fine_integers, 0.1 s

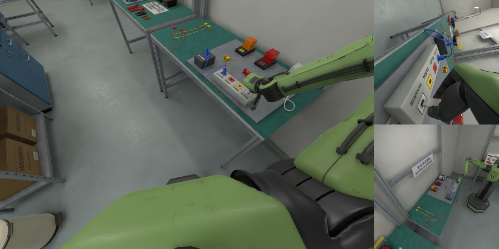R 519 -420 73, 28 -57 -77, 93 37 7, 6, tips 16 32 125, 16 60 126, 7 45 62, -10 43 56. Base. Camera 115 -13 538, 48 -9 -87, -18 -98 0
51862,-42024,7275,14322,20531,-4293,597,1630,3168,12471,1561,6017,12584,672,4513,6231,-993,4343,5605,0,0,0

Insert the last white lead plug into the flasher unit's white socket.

51955,-42018,6849,14390,20558,-4365,0,1735,4177,12153,1755,4932,12225,667,4520,6232,-991,4302,5602,0,0,0
